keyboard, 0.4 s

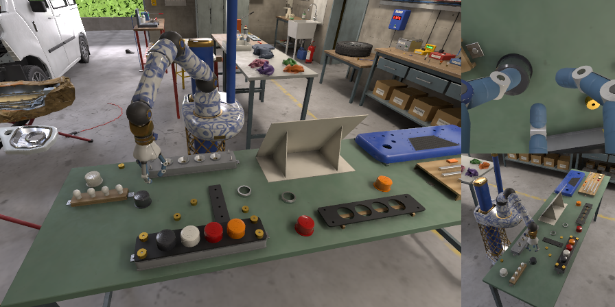R -284 589 708, -1 100 0, 84 0 -55, 39, tips 0 -28 146, 24 14 146, -23 14 146. Base. Camera 700, 1 57 82, 100 -1 0

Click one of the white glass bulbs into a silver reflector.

B -17 -73 0.0
